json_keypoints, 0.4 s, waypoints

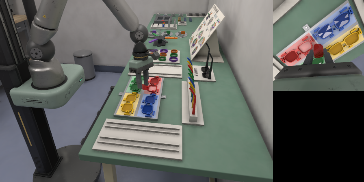R 488 23 54, 8 -10 -99, -51 -86 5, 34. Camera 622 -803 522, -17 84 -51, 98 18 -3
{"arm": {"points": [478.5, 35.0, 172.8, 501.5, 46.1, 52.4, 473.9, -0.7, 55.1]}}

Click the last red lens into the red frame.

{"arm": {"points": [510.8, 68.5, 171.9, 537.7, 57.1, 52.7, 489.5, 38.5, 54.8]}}
